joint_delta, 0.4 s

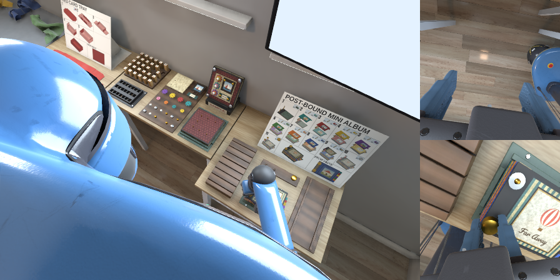R joints -39 -1 92 0 -91 -1, 352 3 76, 0 0 -100, 64 -77 0, 25. L joints 70 27 76 0 -103 -70, 258 698 200, 0 0 -100, 0 -100 0, 94. Torso joints 831. Base. Camera 85 35 938, 40 25 -88, 54 -84 0

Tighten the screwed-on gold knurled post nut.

R498502497500498738475 L500500500500500500500 B500500500
